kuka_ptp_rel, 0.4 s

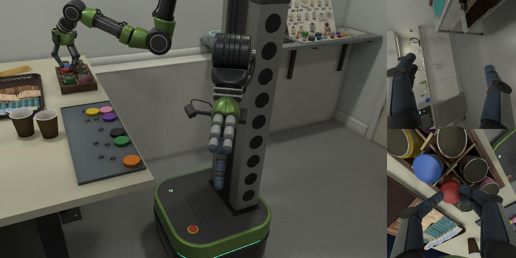R joints 23 6 109 -7 -75 -165, 514 -411 845, 3 5 -100, -79 61 1, 29, tips 0 -24 144, 12 22 146, -12 24 146. L joints 58 -9 134 0 -102 0, 323 599 952, 48 75 -45, -25 -38 -89, 126, tips 0 75 145, 12 -74 147, -12 -74 147. Torso joints 588. Base. Camera 573 1020 1306, -36 -79 -50, -91 41 3

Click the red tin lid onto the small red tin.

R: PTP_REL {A1 -0.75, A2 0.10, A3 -0.29, A4 -1.95, A5 -0.26, A6 -0.11}
R: GRIP(15.0)
